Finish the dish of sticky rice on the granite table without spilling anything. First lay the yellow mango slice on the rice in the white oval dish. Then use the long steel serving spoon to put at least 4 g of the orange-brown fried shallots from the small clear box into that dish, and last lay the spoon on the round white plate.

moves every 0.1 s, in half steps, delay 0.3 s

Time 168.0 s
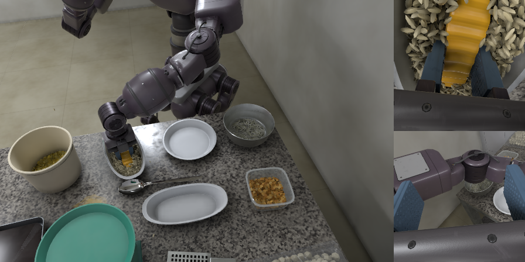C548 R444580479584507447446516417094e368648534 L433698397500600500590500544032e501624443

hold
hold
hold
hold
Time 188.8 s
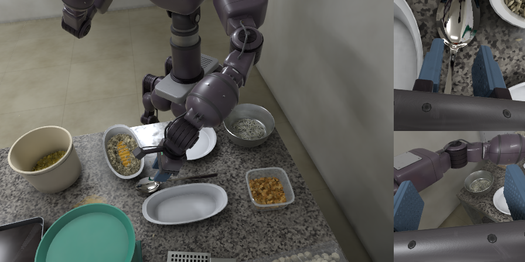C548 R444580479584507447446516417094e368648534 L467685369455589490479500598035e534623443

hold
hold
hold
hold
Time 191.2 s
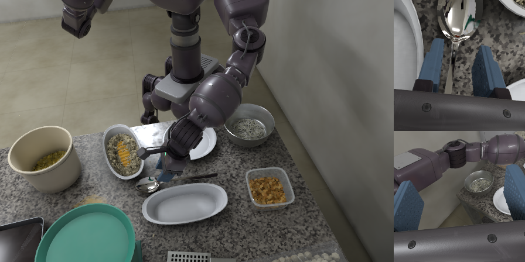C548 R444580479584507447446516417094e368648534 L470687369455589491479500598035e536623443

L534532505500500500500
L518532502
L507528502
L503522501
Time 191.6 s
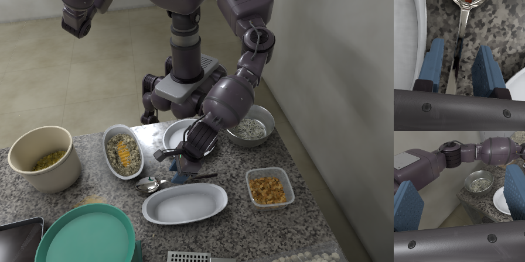C548 R444580479584507447446516417094e368648534 L480692371454588490478500598035e543625446

L501512502
hold
hold
L502500499500500500465
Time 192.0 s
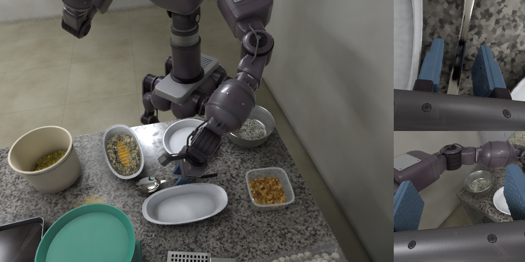C548 R444580479584507447446516417094e368648534 L482697371454588490479500598035e543628447

hold
hold
hold
hold
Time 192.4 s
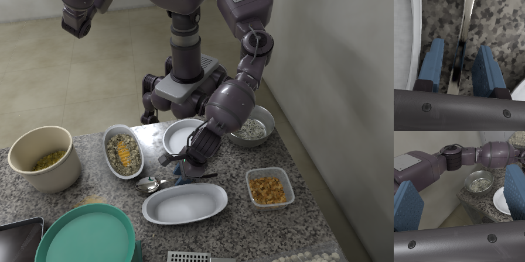C548 R444580479584507447446516417094e368648534 L482697371454588490479500598035e543628447

hold
hold
hold
hold
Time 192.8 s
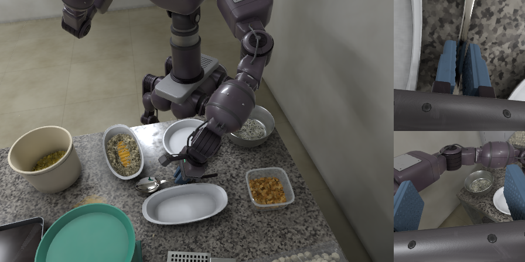C548 R444580479584507447446516417094e368648534 L482697371454588490479500598012e543628447

hold
L499492498
L502476495
L504454494
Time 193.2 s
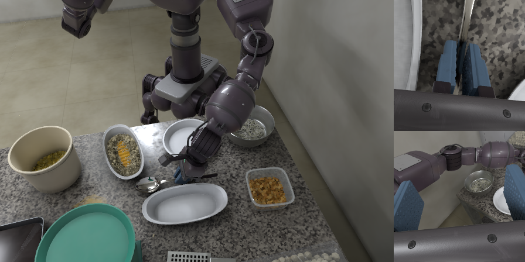C548 R444580479584507447446516417094e368648534 L482697371454588490479500598011e543628447

L503436497
L500432500
L499442498
L500464500
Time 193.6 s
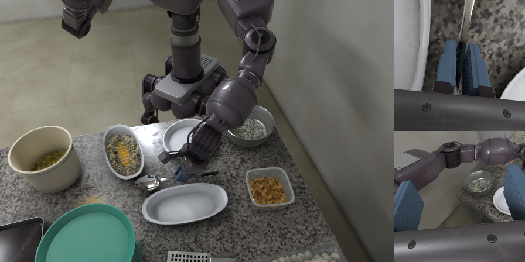C548 R444580479584507447446516417094e368648534 L482691370454588490479500598011e544626446

L500484500
hold
hold
hold
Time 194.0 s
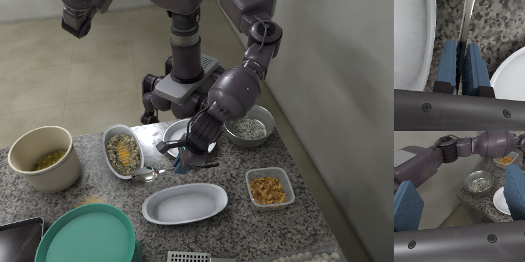C548 R444580479584507447446516417094e368648534 L482681370454588490479500598011e548620446

hold
hold
hold
hold
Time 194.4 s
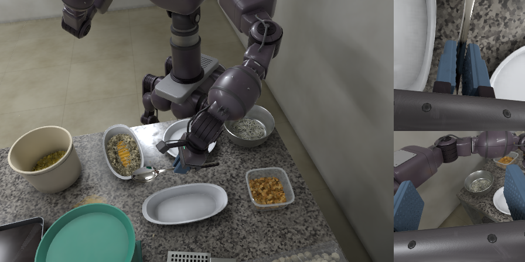C548 R444580479584507447446516417094e368648534 L482681370454588490479500598011e548619446

hold
hold
hold
hold
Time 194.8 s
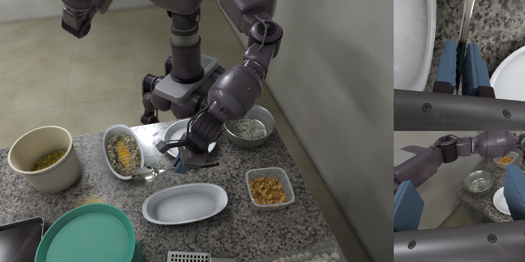C548 R444580479584507447446516417094e368648534 L482681370454588490479500598011e548619446

hold
hold
hold
hold
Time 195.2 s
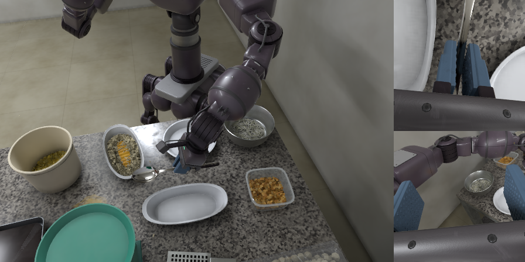C548 R444580479584507447446516417094e368648534 L482681370454588490479500598011e548619446

hold
hold
hold
hold
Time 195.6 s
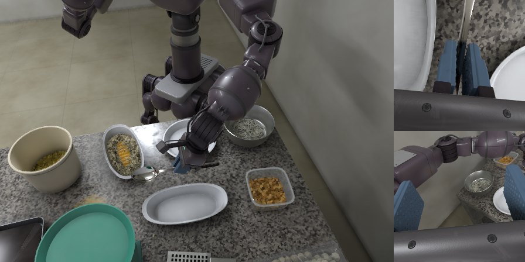C548 R444580479584507447446516417094e368648534 L482681370454588490479500598011e548619446

hold
hold
hold
hold
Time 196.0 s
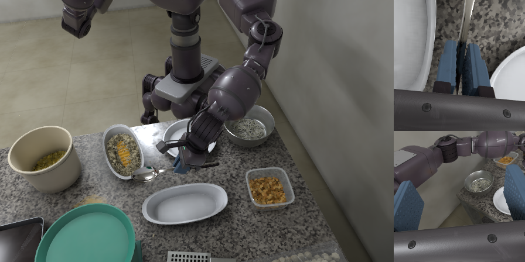C548 R444580479584507447446516417094e368648534 L482681370454588490479500598011e548619446

hold
hold
hold
hold
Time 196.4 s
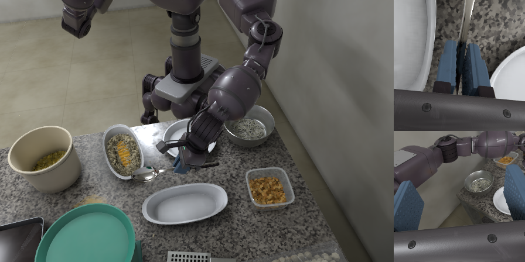C548 R444580479584507447446516417094e368648534 L482681370454588490479500598011e548619446

hold
hold
hold
hold
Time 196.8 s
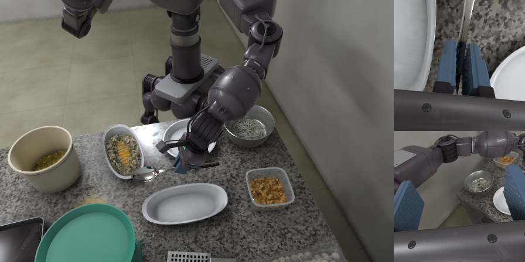C548 R444580479584507447446516417094e368648534 L482681370454588490479500598011e548619446

hold
hold
hold
hold
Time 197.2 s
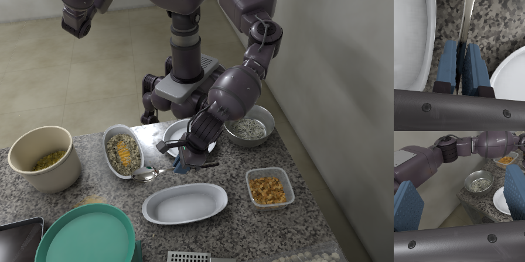C548 R444580479584507447446516417094e368648534 L482681370454588490479500598011e548619446

hold
hold
hold
hold
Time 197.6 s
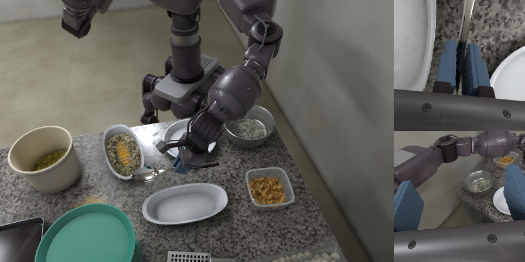C548 R444580479584507447446516417094e368648534 L482681370454588490479500598011e548619446

hold
hold
hold
hold
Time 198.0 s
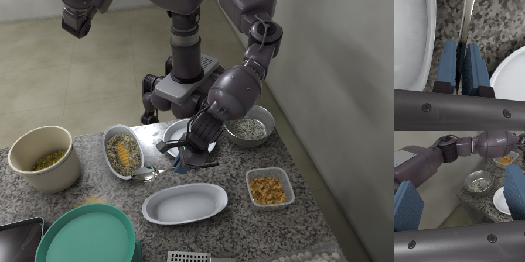C548 R444580479584507447446516417094e368648534 L482681370454588490479500598011e548619446

hold
hold
hold
hold
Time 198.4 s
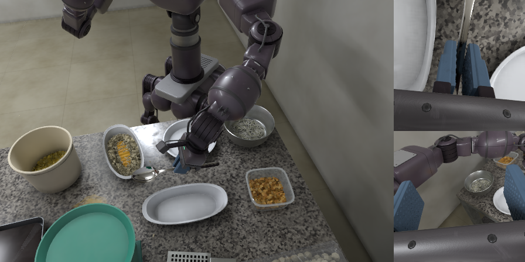C548 R444580479584507447446516417094e368648534 L482681370454588490479500598011e548619446

hold
hold
hold
hold
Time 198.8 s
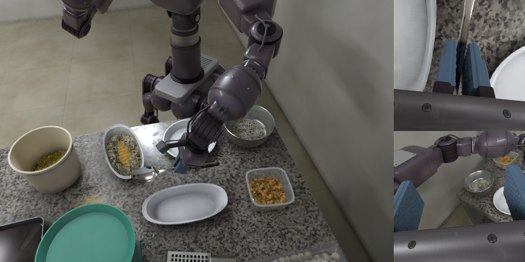C548 R444580479584507447446516417094e368648534 L482681370454588490479500598011e548619446

hold
hold
L514490504501496497500
L530478507504494494500
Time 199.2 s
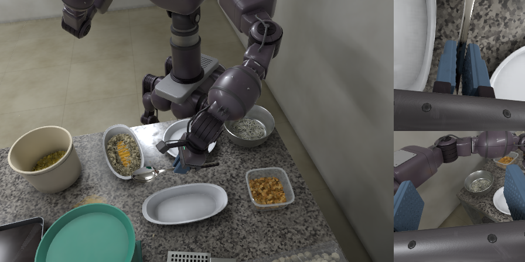C548 R444580479584507447446516417094e368648534 L482681370454588490479500598011e548619446

L554462511507490489500e541454507
L571454516510486486500
L589450518511482483500
L598454520513482481500
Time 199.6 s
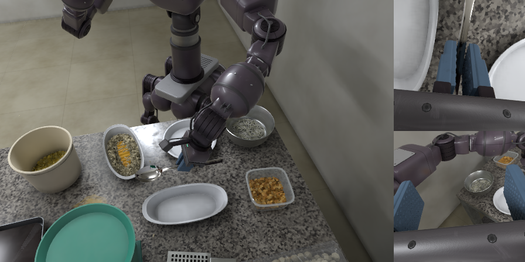C548 R444580479584507447446516417094e368648534 L486678371457590490476499597011e550617446

L600460521514482478500
L598466520516480478500
L595470518516480478500
L592468515514480478500
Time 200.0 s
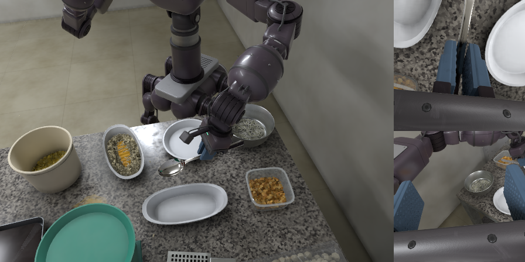C548 R444580479584507447446516417094e368648534 L504669375470595493464495593011e561606449

L592468515514480478500
L589468514514480478500
L589470512514480478500
L586470511514480478500
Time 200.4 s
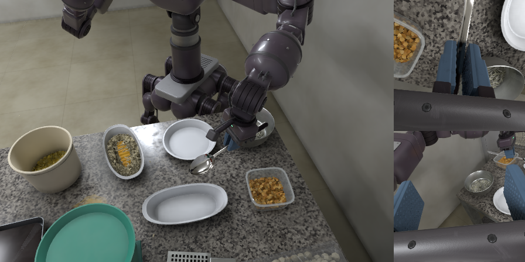C548 R444580479584507447446516417094e368648534 L523662379485599500450493586011e568598453

L585472509513480477500
L585476507513480477500
L582484506514480478500
L580492505513482481500
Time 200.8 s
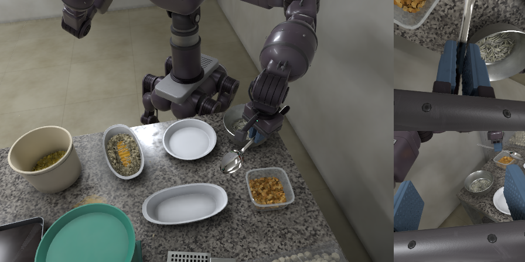C548 R444580479584507447446516417094e368648534 L541656381500600508437493577011e572593456

L573506503511484482500
L564516501509486484500
L547520501507490489500
L532514500504494492500
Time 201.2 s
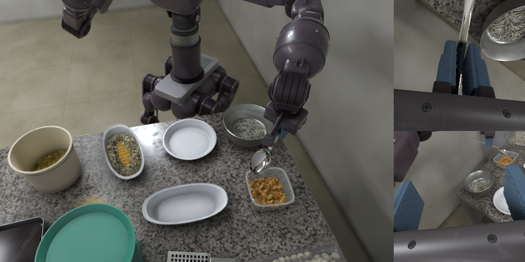C548 R444580479584507447446516417094e368648534 L558653382513597518426497568011e573592456

L515506501
L504502501501498497500
hold
L499500498500500500500
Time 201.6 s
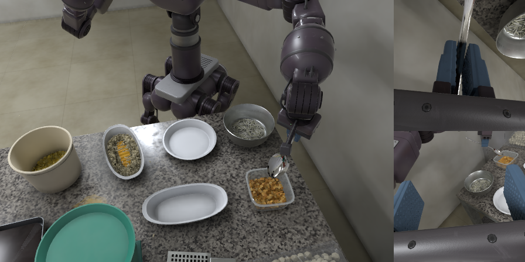C548 R444580479584507447446516417094e368648534 L567656382519595524422500563011e571594455

hold
L500498500
hold
hold
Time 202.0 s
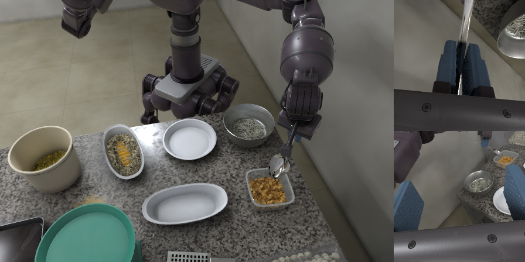C548 R444580479584507447446516417094e368648534 L567657382519595524422500562011e571595455

hold
hold
hold
hold
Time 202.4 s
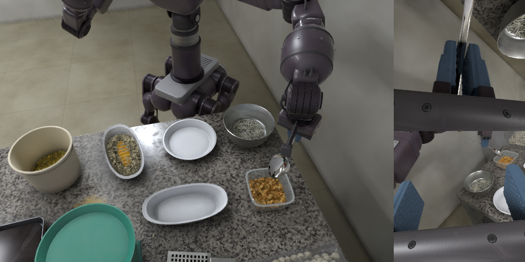C548 R444580479584507447446516417094e368648534 L567657382519595524422500562011e571595455

hold
hold
hold
hold
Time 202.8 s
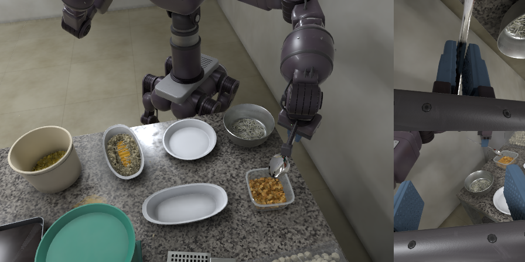C548 R444580479584507447446516417094e368648534 L567657382519595524422500562011e571595455

hold
hold
hold
hold
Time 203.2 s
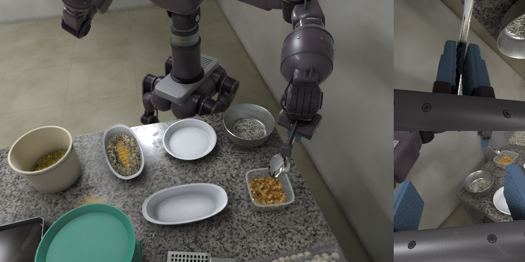C548 R444580479584507447446516417094e368648534 L567657382519595524422500562011e571595455

hold
hold
hold
hold
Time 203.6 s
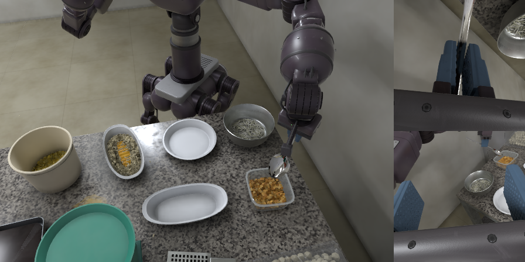C548 R444580479584507447446516417094e368648534 L567657382519595524422500562011e571595455

hold
hold
hold
hold
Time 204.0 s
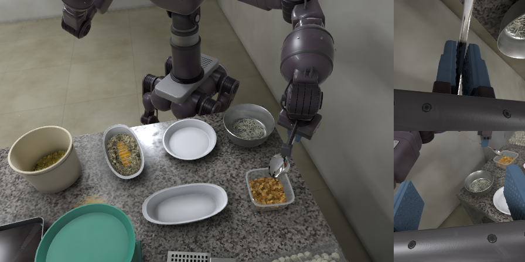C548 R444580479584507447446516417094e368648534 L567657382519595524422500562011e571595455

hold
hold
hold
hold
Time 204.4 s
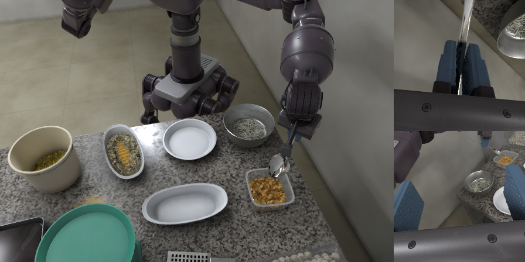C548 R444580479584507447446516417094e368648534 L567657382519595524422500562011e571595455

hold
hold
hold
hold
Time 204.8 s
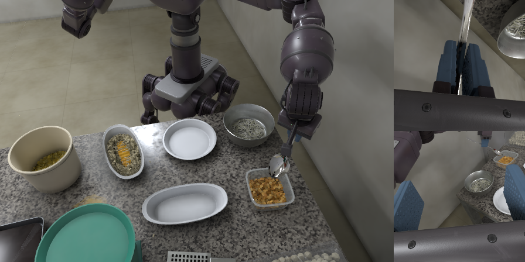C548 R444580479584507447446516417094e368648534 L567657382519595524422500562011e571595455

hold
hold
hold
hold
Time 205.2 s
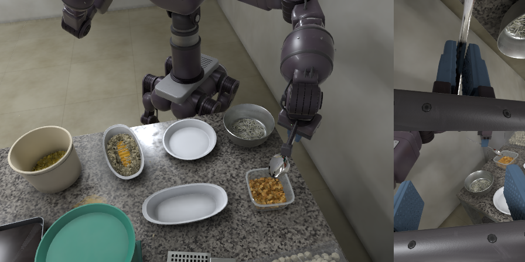C548 R444580479584507447446516417094e368648534 L567657382519595524422500562011e571595455

hold
hold
hold
hold
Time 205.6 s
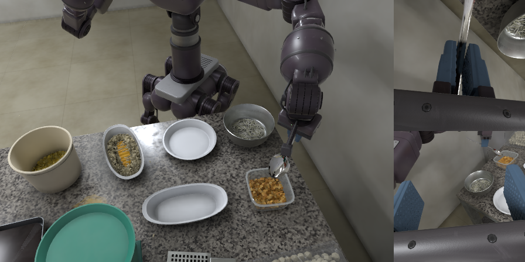C548 R444580479584507447446516417094e368648534 L567657382519595524422500562011e571595455

hold
hold
hold
hold
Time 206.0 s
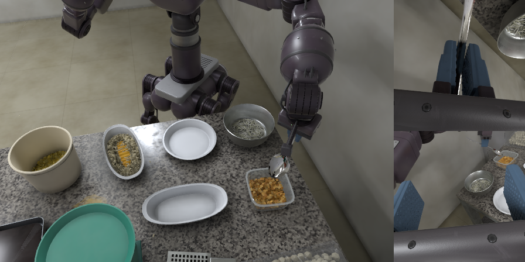C548 R444580479584507447446516417094e368648534 L567657382519595524422500562011e571595455

L499516498502500499500
L499532496
L496548495503502497500
L496548493503502497500
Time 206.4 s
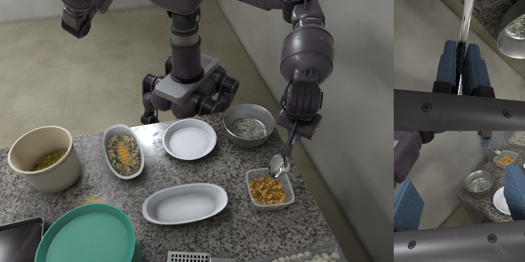C548 R444580479584507447446516417094e368648534 L567657382519595524422500562011e571595455

L494540494
L494530494501500497500
L494524494
L493522492
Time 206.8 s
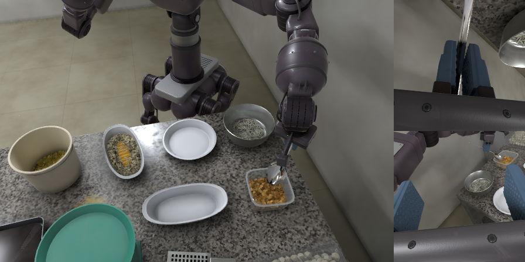C548 R444580479584507447446516417094e368648534 L567666381521594526422500563011e568600452

L492522490498500501500
L492520490
L492518490497500503500
L489514487495500504500
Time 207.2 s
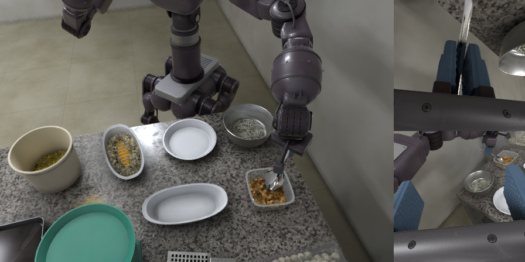C548 R444580479584507447446516417094e368648534 L565671380522594527422500563011e564604450

L489512485495500504500
L486508484495500504500
L483506482
L485502480
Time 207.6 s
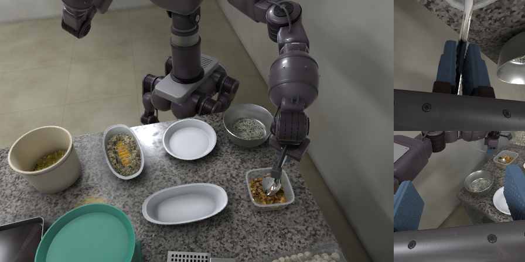C548 R444580479584507447446516417094e368648534 L564674377519595524422500563011e561607449

L486504484497500503500
L490510489492500507500
L499522496484500514500
L500532500475500519500
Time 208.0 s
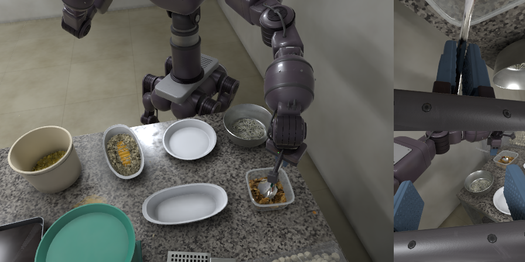C548 R444580479584507447446516417094e368648534 L560675374518596522422500563011e557609447

L503536503470500523500
L501536502469500526500
L500530500470500525500
L499522498474500524500
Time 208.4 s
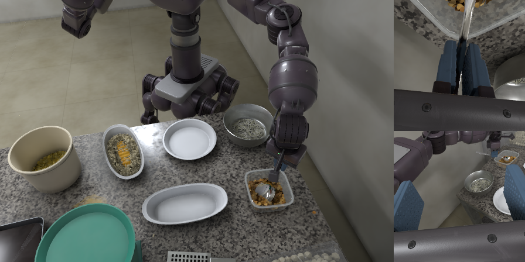C548 R444580479584507447446516417094e368648534 L560680373508599509422500563011e562609450

L499512498477500520500
L502506499481500517500
L503502503482500515500
L504500505482500515500
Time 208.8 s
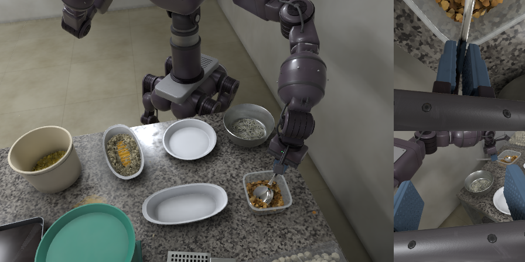C548 R444580479584507447446516417094e368648534 L560686373491599490422500563011e573609457

L504498507484500514500
L508494510487500511500
L510484509490500508500
L510474511492500507500
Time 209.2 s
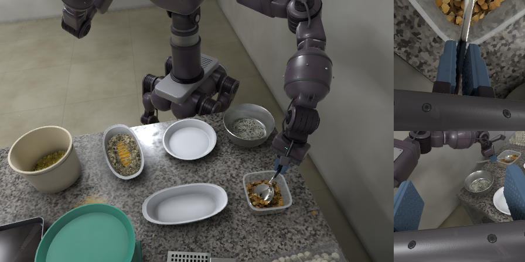C548 R444580479584507447446516417094e368648534 L560686373481595477422500563011e579607461

L510466511
L511462513
L508454510498500501500
L507450508
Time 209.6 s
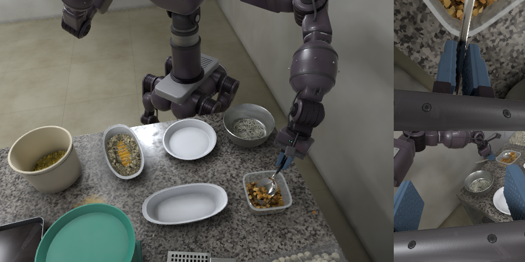C548 R444580479584507447446516417094e368648534 L562683375476592470422500563011e584603465

L507452508
L506460506
L503478503
hold
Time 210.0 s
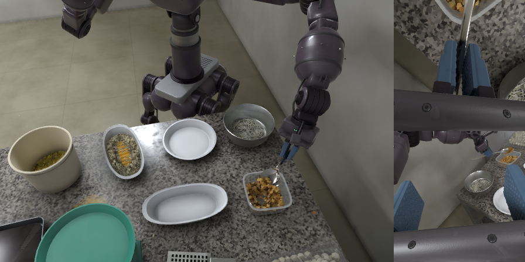C548 R444580479584507447446516417094e368648534 L563673377476592469422500563011e587595468

hold
hold
L500498500
hold
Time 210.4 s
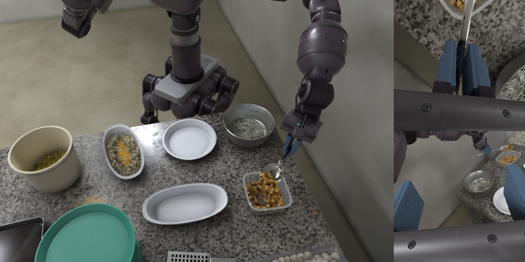C548 R444580479584507447446516417094e368648534 L564669378476592470422500563011e588591470

hold
hold
hold
hold
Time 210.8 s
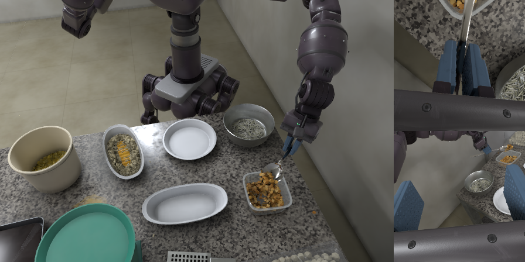C548 R444580479584507447446516417094e368648534 L564669378475592470422500563011e588591470

hold
hold
hold
hold
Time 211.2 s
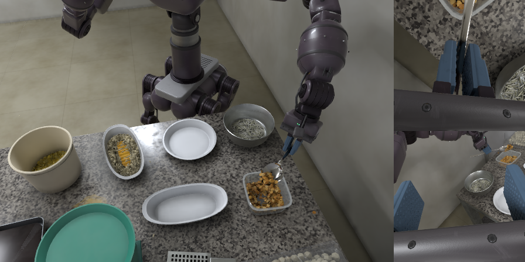C548 R444580479584507447446516417094e368648534 L564669378475592470422500563011e588591470

hold
hold
hold
hold
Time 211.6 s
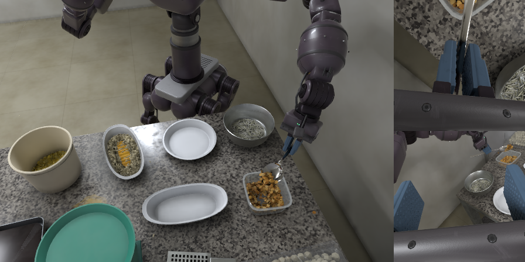C548 R444580479584507447446516417094e368648534 L564669378475592470422500563011e588591470

hold
hold
hold
hold
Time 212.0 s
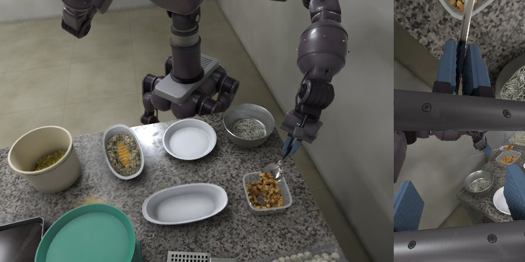C548 R444580479584507447446516417094e368648534 L564669378475592470422500563011e588591470

hold
hold
hold
hold
